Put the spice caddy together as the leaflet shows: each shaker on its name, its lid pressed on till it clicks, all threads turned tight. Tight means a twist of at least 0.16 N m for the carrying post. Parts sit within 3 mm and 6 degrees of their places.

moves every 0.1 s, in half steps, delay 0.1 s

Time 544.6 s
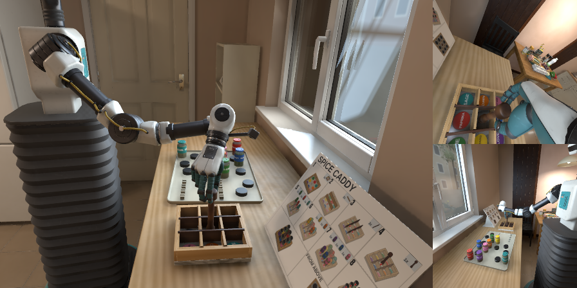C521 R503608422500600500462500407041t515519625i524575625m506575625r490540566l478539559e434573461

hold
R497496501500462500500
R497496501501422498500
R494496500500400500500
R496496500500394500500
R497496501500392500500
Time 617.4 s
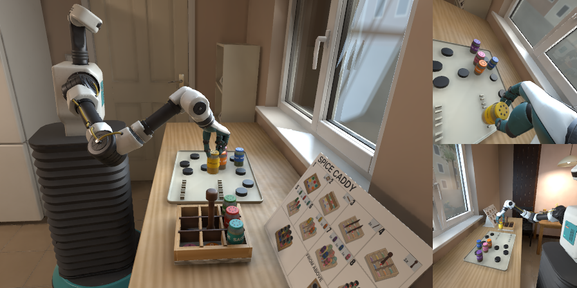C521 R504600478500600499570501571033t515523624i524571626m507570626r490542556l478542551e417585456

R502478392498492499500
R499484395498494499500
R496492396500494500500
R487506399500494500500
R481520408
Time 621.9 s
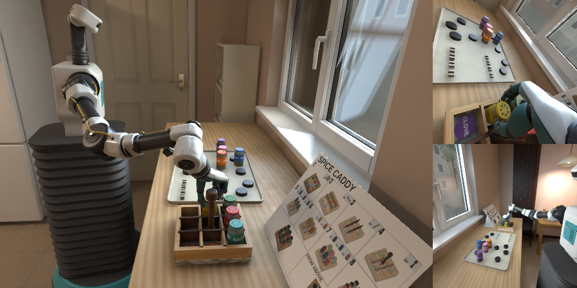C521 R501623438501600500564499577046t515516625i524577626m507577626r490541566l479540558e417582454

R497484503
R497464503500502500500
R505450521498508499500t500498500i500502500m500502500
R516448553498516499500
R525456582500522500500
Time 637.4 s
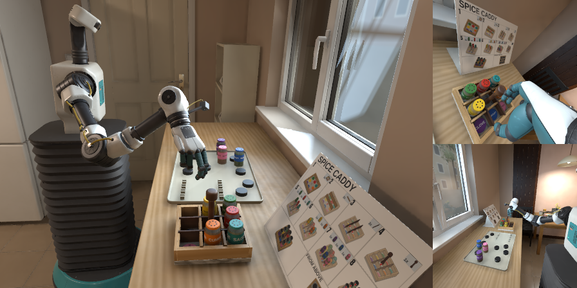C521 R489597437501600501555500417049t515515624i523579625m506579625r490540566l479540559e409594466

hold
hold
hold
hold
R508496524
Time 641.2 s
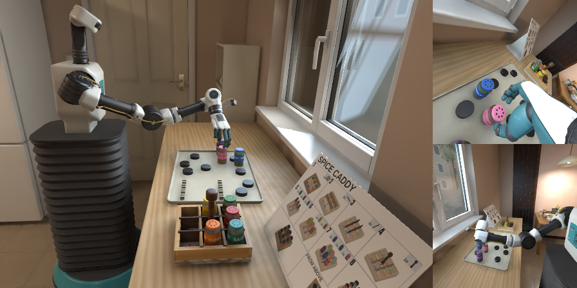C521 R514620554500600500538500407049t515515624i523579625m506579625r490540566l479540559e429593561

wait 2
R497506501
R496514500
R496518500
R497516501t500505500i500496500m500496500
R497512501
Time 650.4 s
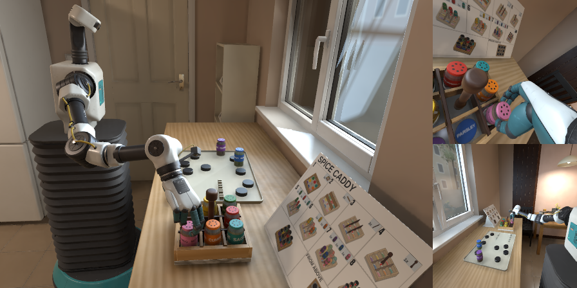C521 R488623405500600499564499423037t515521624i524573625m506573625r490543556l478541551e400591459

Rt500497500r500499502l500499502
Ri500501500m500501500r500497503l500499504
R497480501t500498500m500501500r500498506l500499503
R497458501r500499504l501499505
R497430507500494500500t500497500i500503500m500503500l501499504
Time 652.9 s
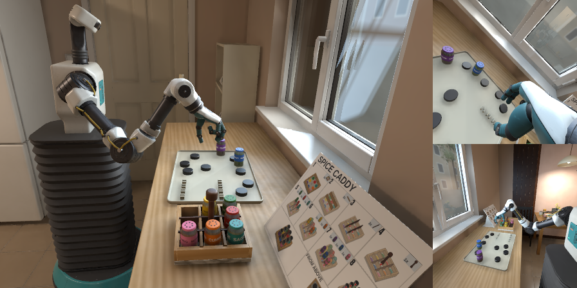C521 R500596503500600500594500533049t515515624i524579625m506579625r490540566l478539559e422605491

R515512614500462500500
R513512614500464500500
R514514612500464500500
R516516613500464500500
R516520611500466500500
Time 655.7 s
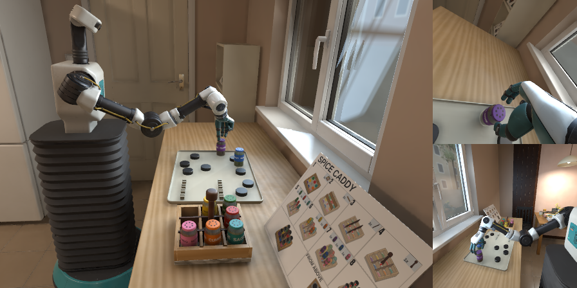C521 R513621578500600500539500592049t515515624i524579625m506579625r490540566l478539559e432598549

R497516501t500505500i500495500m500495500
R497510501
R497506501m500495500
Rt500503500m500499500
Rt500501500i500499500m500499500
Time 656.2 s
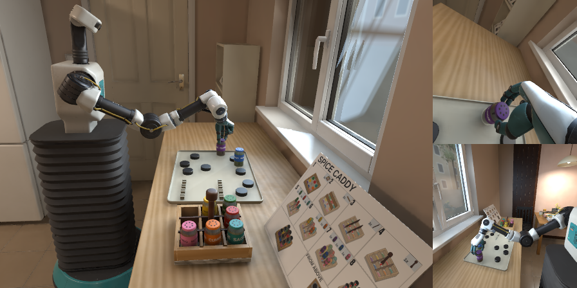C521 R513625578500600500539500592039t515520624i524574625m506574625r490540566l478539559e431599549

Rt500503500i500498500m500498500
Rt500503500i500496500m500496500
Rt500504500i500495500m500496500
Rt500499500i499500500m500495500
Rt500503500i500499500m500499500
Rt501508498i499497499m500499499r500500499l501500499
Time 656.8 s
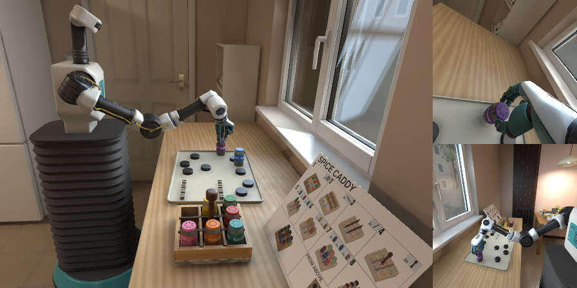C521 R513625578500600500539500592035t515521624i524572626m506570625r490540566l478539559e431599549

Rt501512498i500495499m500498499r500500497l501500497
Rt500508498i500496499
R497494503i500495499m500496499r500500497l501500497
R497486503t500508499i499495499r500500497
R497478503t501508499l500500498
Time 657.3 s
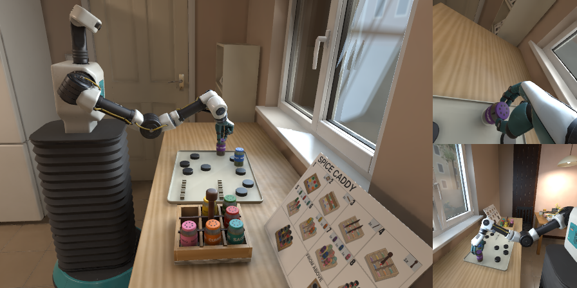C521 R513625578500600500539500592033t515523624i524571625m506570625r490540561l479539556e431599549

R497468501m500496499r500500497l500500498
R497464501t501509498l500500498
R499472502t501510498i499494499m500495499r500501497l500501498
Rt501511498l500501498
Rm500495498
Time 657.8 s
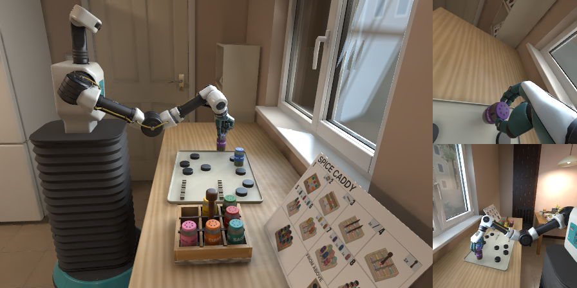C521 R513619578500600500539500592033t515523624i524571625m506570625r490540558l478540553e432597549

Rr500501499l500501499
Rl500501499
R496486494
R494468483500502500500r499502499
R490454458500504500500
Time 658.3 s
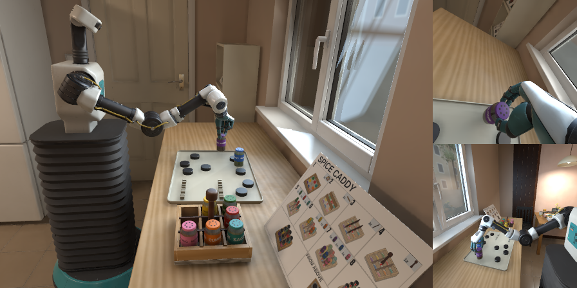C521 R513618577500600500539500592033t515523624i524571625m506570625r490541557l478541551e432597549

R482452427500506500500
R479458402500508500500
R477468395502508501500
R477472391502508501500
R476476393499506502500
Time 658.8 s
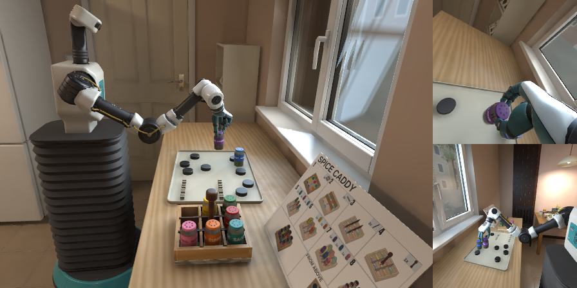C521 R509608555501600501545499590033t515523624i523571625m506570625r490543556l478542551e433600536

R476476393499506502500
R475478395499508502500
R476478393500508500500
R476480393500508500500
R475482390500506500500
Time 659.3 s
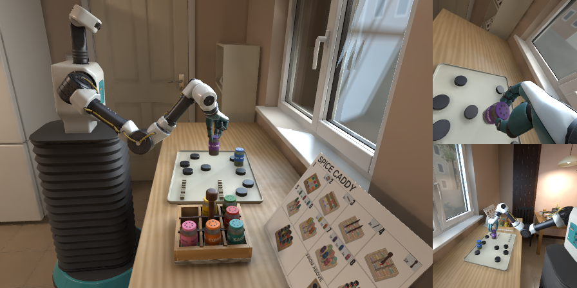C521 R503603527500600500550499586033t515523624i523571625m506570625r490543556l478542551e431603511

R476482393500506500500
R476482393500508500500
R476484393500508500500
R476486393500506500500
R477486391500506500500
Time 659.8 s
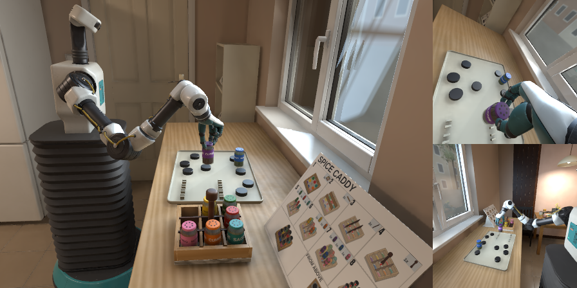C521 R497600498501600500556499583033t515523624i523571625m506570625r490543556l478542551e422598483

R475486390499506502500
R476488393500506500500
R476490393500506500500
R477492391
R477492391498504499500
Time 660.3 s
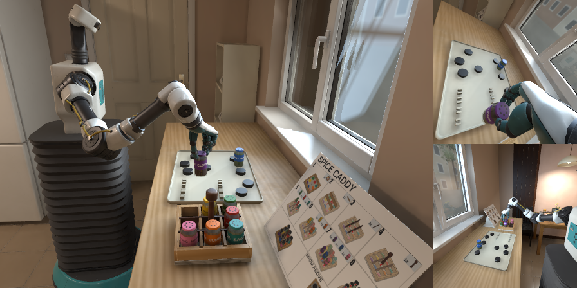C521 R492598469500600501560500580032t515523624i523571625m506570625r490543556l478542551e411587464

R477496391498506499500
R476502393
R477510395500504500500
R481522418499504502500
R487532450497504501500
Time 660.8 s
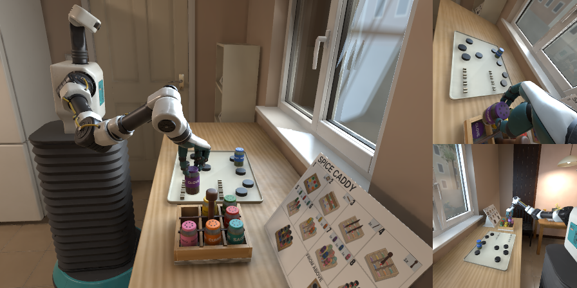C521 R487600440500600501563499578032t515523624i523571625m506570625r490543556l478542551e409578459

R491534479
R494526493t502511498
R496518500
R496514505
R496510505
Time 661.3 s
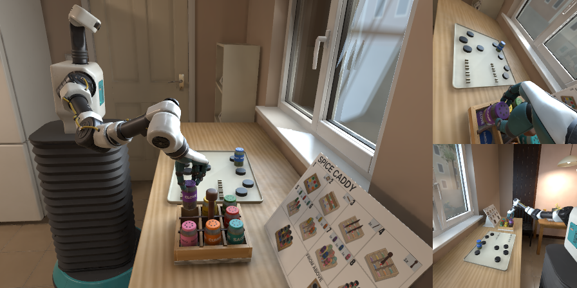C521 R486608435500600500564500577033t516523624i524571625m506570625r490543556l478542551e409578459

R497506503
R497504503
R496502505
hold
R495496502
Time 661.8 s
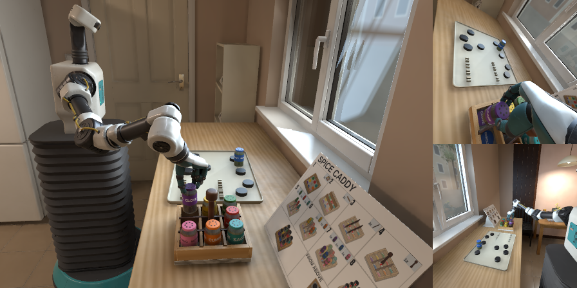C521 R486610436500600500564500577033t516523624i524571625m506570625r490543556l478542551e409579459

hold
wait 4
R495494507
hold
hold
R494496504
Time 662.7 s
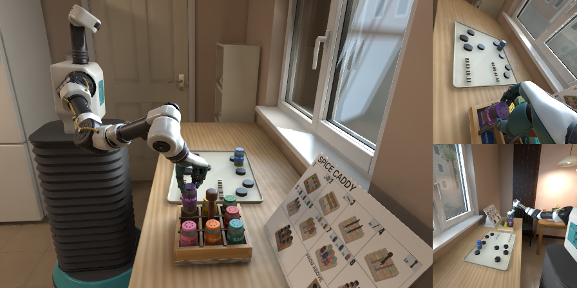C521 R486610436500600500564500577033t516523624i524571625m506570625r490543556l478542551e408579459

Rt500511498m500496499
hold
R497500503
R496508505
R496518505502500501500
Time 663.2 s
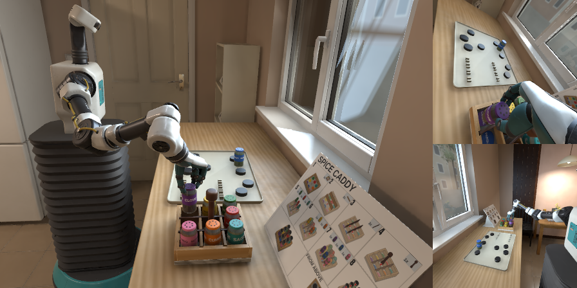C521 R485611436500600500564500577033t515523624i524571625m506570625r490543556l478542551e408580458

R496528505
R496534505
R495534502
R495526502
R497516503
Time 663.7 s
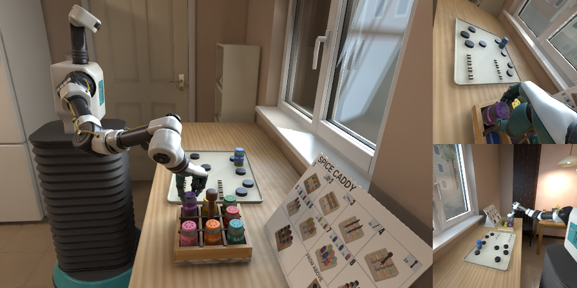C521 R485620436499600501564500577033t515523624i524571625m506570625r490543556l478542551e407583459

R497508503
R497504503
Rt500506499i500497500m500498500
R494500504t501500500i500500501m500499500
Rt500498500i500502500m500502500
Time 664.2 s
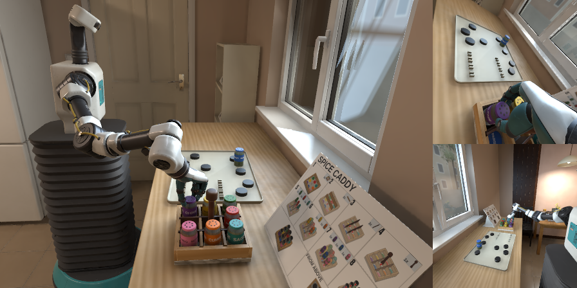C521 R486622436499600501564500577033t515523624i524572626m506571625r490543556l478542551e407583459

Rt500496500i500504500m500504500
Rt500494500i500506499m500506500r500499502l500499501
Rt500495500i500503500m500505500r501497503l500499503
R497496503t500498500m500502500r500498506
Rr500499504l501498506
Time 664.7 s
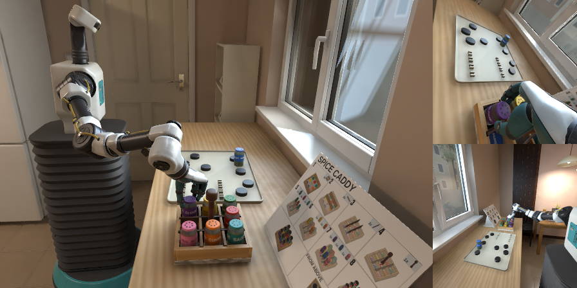C521 R485623436499600501564500577045t515517624i524577625m506577625r490541558l478541552e407584459

R497492503l501500503
R496474505r500500502l500501503
R498456510498504499500t500498500i500502500m500502500r500500502l500500502
R506448534498510499500r500500502l501499503
R516454561500516500500r500500502l501499502
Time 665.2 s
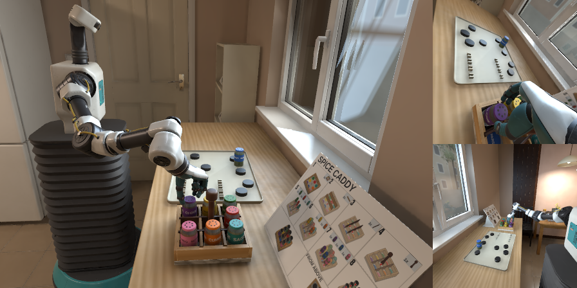C521 R486619437499600500565500576045t515517624i524577626m506577625r490540563l478540558e406583458

R525464588500518500500r500500502
R533474600500522500500r500500502
R537482606501524498500
R539488606501524498500
R540490605501524498500
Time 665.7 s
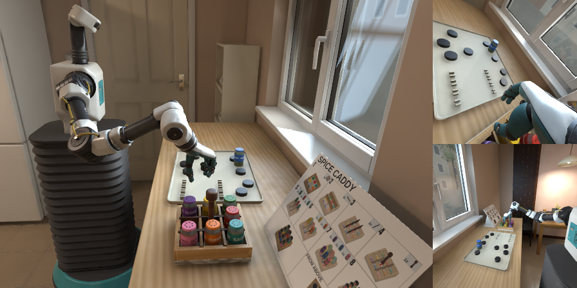C521 R494611461500600500578500562048t515515624i524578626m506579625r490540566l479539560e405590461

R541490607500526500500
R542490605500528500500
R544492606500528500500
R542494603500526500500
R542494603498526499500
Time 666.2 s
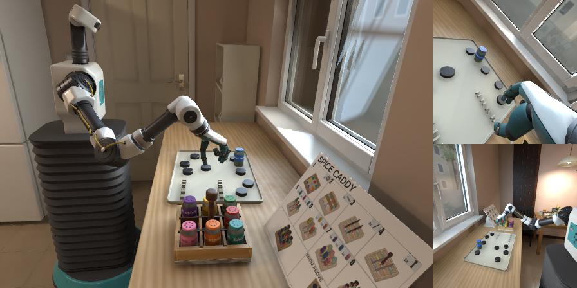C521 R505609485500600500590500544049t515515624i524578626m506579625r490540566l479539560e416602479

R543494602498528499500
R544496604498528499500
R545498602498526499500
R545500602498526499500
R545500602498526499500
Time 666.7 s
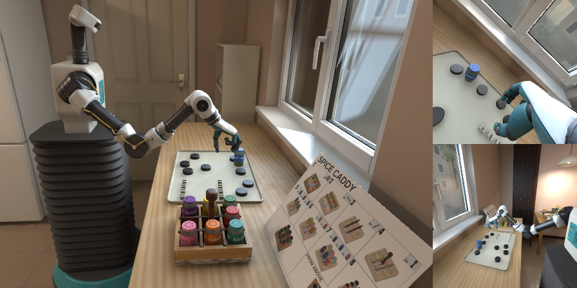C521 R518609514500600500598500518049t515515624i524578626m506579625r490540566l479539560e431605519

R545502602498526499500
R545508602499526497500
R544514600499526497500
R537524589498522499500
R530534573498520499500
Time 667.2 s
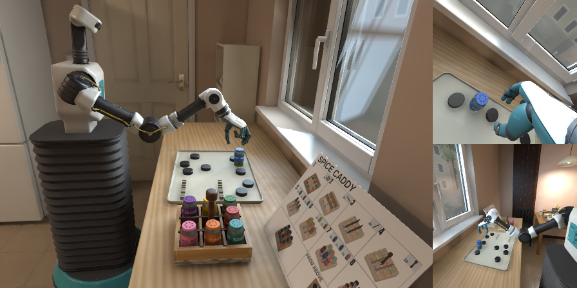C521 R529611538500600500600500497049t515515624i524578626m506579625r490540566l479539560e434599539

R517540545499514497500
R504534517501508498500
R497522503
hold
hold
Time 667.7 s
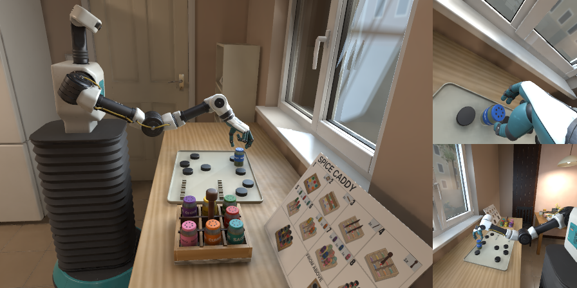C521 R534620548500600500599500486049t515515624i524578626m506579625r490540566l479539560e434596547

hold
hold
hold
R501496498
hold
hold
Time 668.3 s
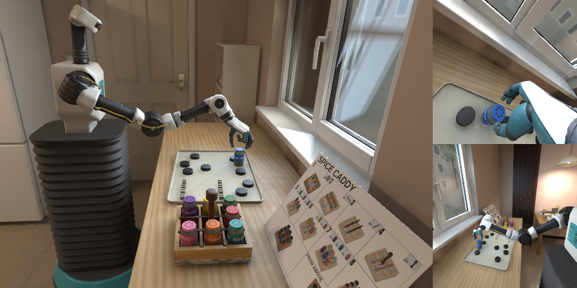C521 R534620548500600500599500486049t515515624i524578626m506579625r490540566l479539560e434596546

hold
R497506501
R497514501
R498518499
R500514500t500505500i500495500m500495500
R497512501
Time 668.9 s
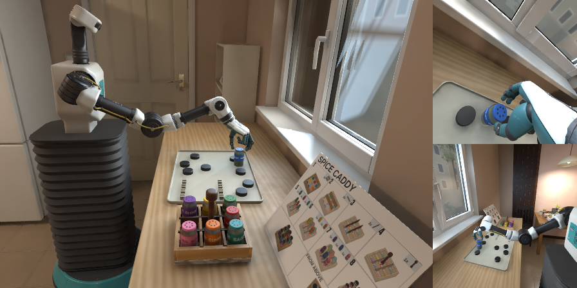C521 R534623548500600500599500486049t515515624i524578626m506579625r490540566l479539560e433597546

R497506503t500502500i500499500m500499500
R497500503t501506499i500497499m500498499r500500499l500500499
Rt501511498i500494499m500495499r500500497l500500497
Rt501508499i500495499m500496499l501500497
R497498501t500508498i499496499m500496499r500500497
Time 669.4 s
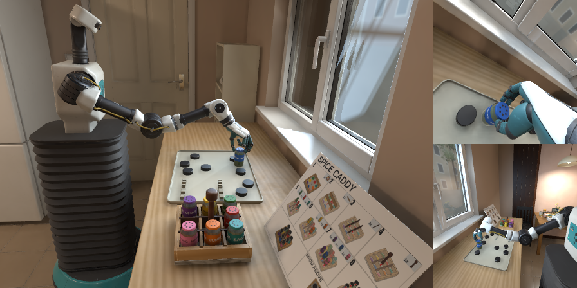C521 R534625548500600500599500486035t515523624i524572625m506573625r490540565l479539559e433598546

R497496501t500508499i499495499r500500497l501501498
R497488501t501509498i499494499m500496499l500500498
R497478501t501509499r500500497l500500498
R497466501r500500497l500500498
R497464501t501507499m500497500l500501498
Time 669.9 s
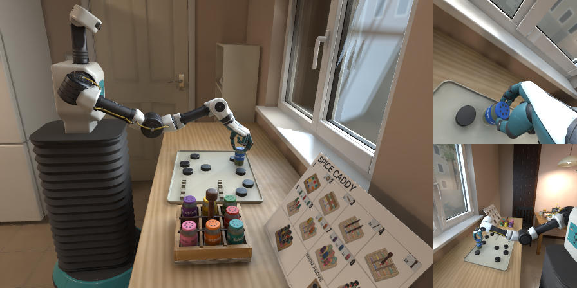C521 R534623548500600500599500486033t515524624i524572625m506571624r490540560l479540555e433597546

R497472501i500495500m500498500r500501498l500501498
Rr500501498l500501498
Rt501509498i499494499m500497499
Rt501510498m500496499r500501499l500501499
Rt501511498i499492498m500495499l500501499
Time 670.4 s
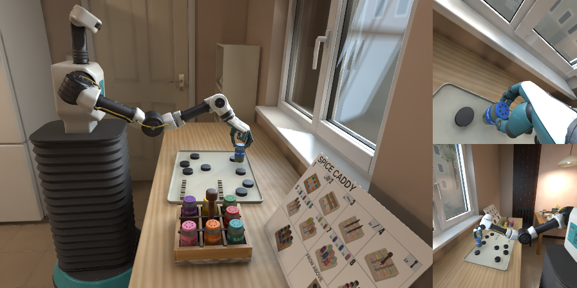C521 R534619548500600500599500486033t515524624i524572626m506571625r490541557l478541552e434596546

R495484496498502499500r499501499
R489464485498506499500r499501499
R476448461500510500500
R463444433500514500500
R457450409500516500500
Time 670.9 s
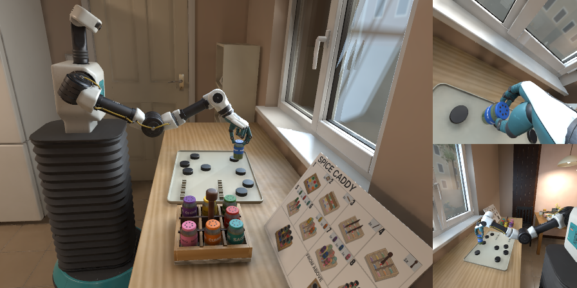C521 R531612542500600500598500481032t515523624i524571625m506570625r490542556l478542551e434596545

R456456400500518500500
R456464396500520500500
R458468397500520500500
R456470394499518502500
R458472395499518502500
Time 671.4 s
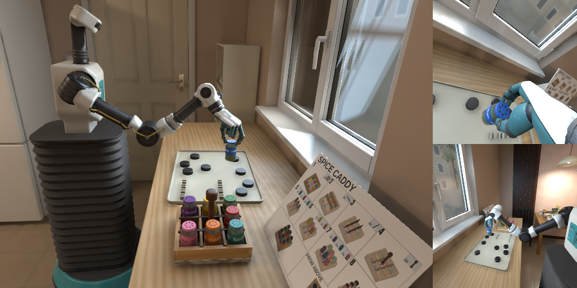C521 R520603515501600500594499465032t515523624i524571625m506570625r490542556l478542551e433602531

R459476393498520499500
R459476393498520499500
R459480393500518500500
R460480391500518500500
R460484391499518502500
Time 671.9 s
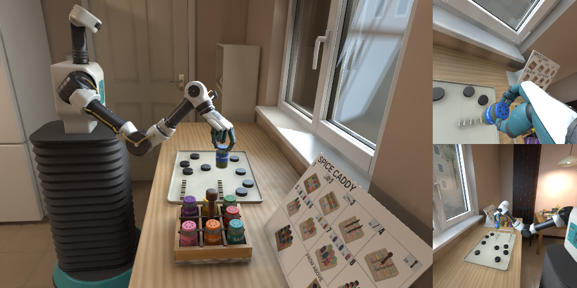C521 R510598487501600499586499450032t515523624i524571625m506570625r490542556l478542551e430604509

R461484394499518502500
R461486394500518500500
R459488393500518500500
R460490391500516500500
R461492392498514499500
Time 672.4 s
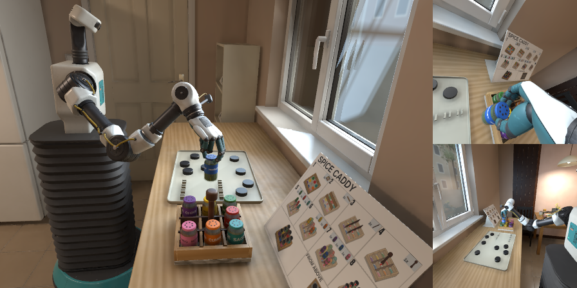C521 R500596458500600500577500436032t515523624i524571625m506570625r490542556l478542551e421600484

R459496393498514499500t502512498i499493499r500501500
R458500395500514500500
R456506394500516500500
R456516400500514500500
R465528423500512500500
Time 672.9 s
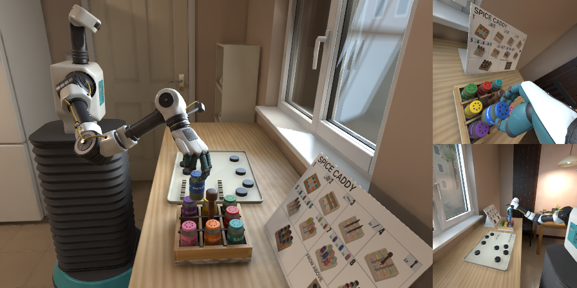C521 R490598430500600499568500427032t516524624i524571626m506570625r490543556l478542551e406591462

R476536455500508500500
R489536483500506500500
R494526498
R497518501
R497514501
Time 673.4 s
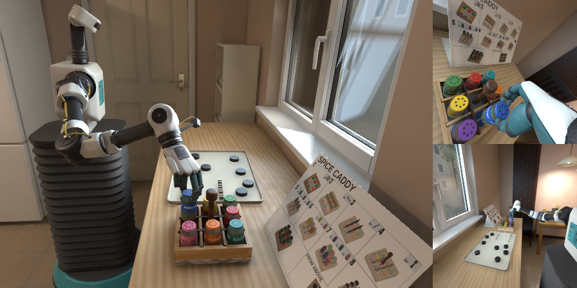C521 R486607421499600500564500423032t516524624i524571626m506570625r490543556l478542551e395586454

R497512501
R497508503
R497504503
hold
R499498502
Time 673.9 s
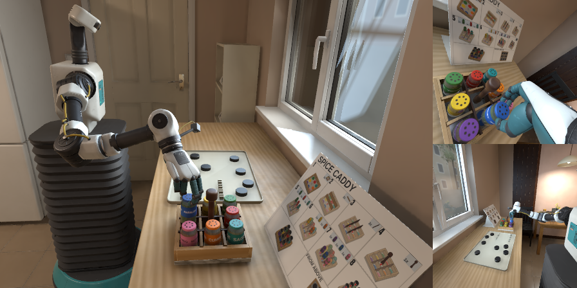C521 R486610421499600500564500423032t516524624i524571626m506570625r490543556l478542551e394587454

hold
hold
hold
R497502503498500495500
R497510503496500494500
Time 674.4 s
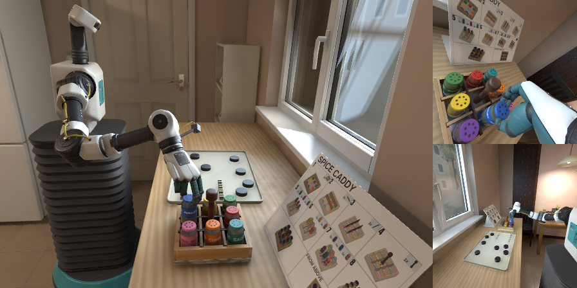C521 R486611421500600499564499423032t516524624i524571626m506570625r490543556l478542551e393588454

R497522503
R497532501
R499536502501498498500
R497532501
R497520503
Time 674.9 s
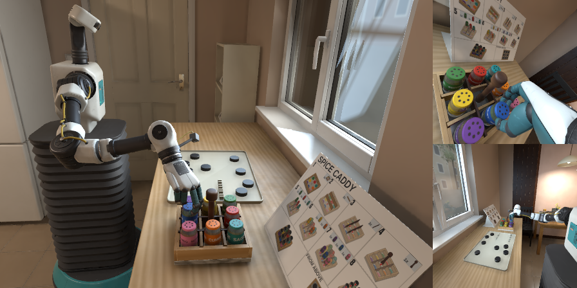C521 R487619421502600498565497424032t516524624i524571626m506570625r490543556l478542551e391589454

R497512503
R497504501
R497502501t500509498i499495499m500497499
R497500501t500503500i500498500m500499500
R497500503t500499500i500501500m500501500
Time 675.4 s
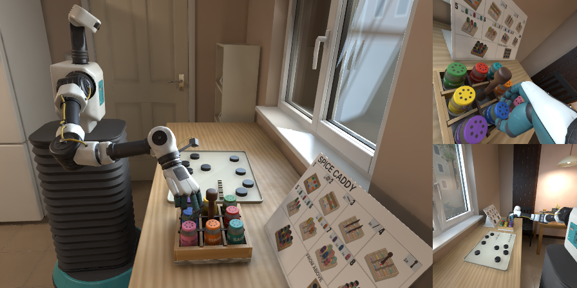C521 R486622420502600498565497424032t515524624i524571626m506571625r490543556l478542551e390591454

Rt500497500i500503500m500503500
Rt500495500i500505500m500505500
Rt500494500i500505500m500506500r500498503l501498502
Rt500496500i500503500m500503500r500498506l501497504
Ri500500499r500500505l500499504
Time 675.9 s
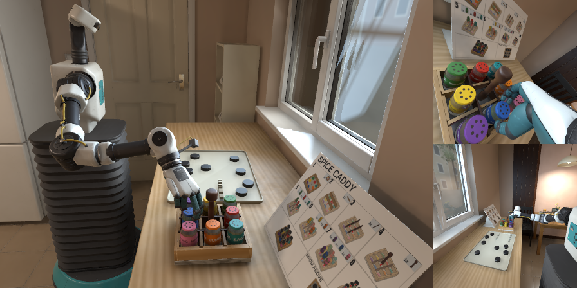C521 R486623421502600498564497424045t515517625i524578626m506577625r490541559l479540553e390591454

R499484504i500499500r500500503l500499503
R499464504r500500502
R495448519t500494500i500506500m500506500r500500502l500500502
R491444548r500500502l501500502
R486456578r500500502
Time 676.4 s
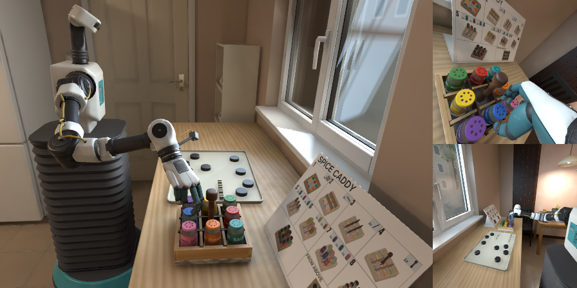C521 R486616423502600498564497424051t515514625i524580626m506580625r490541563l478539557e390588453

R483472596l501500502
R484486594r500500501
R488492577r500499501
R493496548l500500501
R496498522r500499501
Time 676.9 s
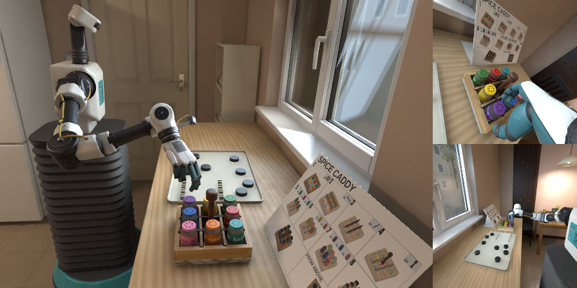C521 R483611444503600498564496424057t515511625i524583625m506583625r490541565l479539559e388589453

hold
hold
hold
B495497503
B487493507
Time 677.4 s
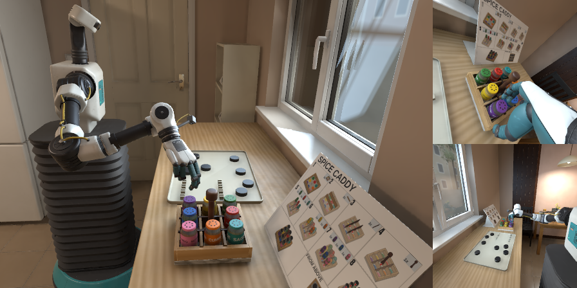C521 R483611445502600498564497424057t515511625i524583625m506583625r490540566l479539560e389591454

B478487512
R491494496 B471483516
B465479519
B462478521
B462477522
